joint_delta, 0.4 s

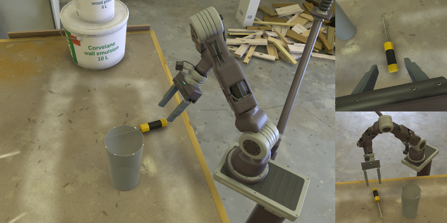R joints 9 42 -40 116 71 66 31, 440 -86 77, 33 47 -82, 81 -58 0, 67. Camera 100 615 878, 30 -63 -72, -86 -51 9

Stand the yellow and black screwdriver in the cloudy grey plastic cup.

R515544528505544481454500
